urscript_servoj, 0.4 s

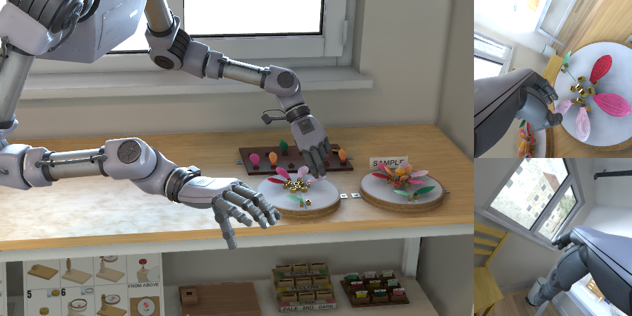R joints -32 2 134 137 29 -134, 406 -236 252, 67 -20 -71, 67 -25 70, 96, tips 15 -12 123, 26 105 124, 5 106 125, -16 106 122, -40 102 103. L joints -9 39 89 74 -51 -91, 424 437 73, 37 14 -92, -39 92 -1, 28, tips 14 -26 124, 22 -68 125, 5 -69 126, -11 -41 62, -27 -38 56. Torso joints 652. Base. Camera 668 -1424 930, -22 89 -41, 97 25 2
servoj([-0.5561, 0.0428, 2.3369, 2.3949, 0.4981, -2.3380]) # right
rq_move(0) # right
set_thumb([0.015, -0.012, 0.123]) # right
set_index([0.026, 0.105, 0.124]) # right
set_middle([0.005, 0.106, 0.125]) # right
set_ring([-0.016, 0.106, 0.122]) # right
set_little([-0.040, 0.102, 0.103]) # right
servoj([-0.1492, 0.6779, 1.5582, 1.2918, -0.8882, -1.5828]) # left
rq_move(182) # left
set_thumb([0.014, -0.026, 0.124]) # left
set_index([0.022, -0.068, 0.125]) # left
set_middle([0.005, -0.069, 0.126]) # left
set_ring([-0.011, -0.041, 0.062]) # left
set_little([-0.027, -0.038, 0.056]) # left
set_torso([0.652])
set_base([0.000, 0.000, 0.0000])

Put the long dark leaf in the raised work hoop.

servoj([-0.5563, 0.0426, 2.3371, 2.3940, 0.4982, -2.3377]) # right
servoj([-0.3058, 0.8177, 1.6796, 1.2169, -0.6910, -1.1658]) # left
rq_move(172) # left
set_thumb([0.015, -0.024, 0.124]) # left
set_index([0.022, -0.070, 0.125]) # left
set_middle([0.005, -0.069, 0.125]) # left
set_ring([-0.011, -0.040, 0.066]) # left
set_little([-0.027, -0.038, 0.059]) # left
set_base([0.000, 0.000, 0.0001])
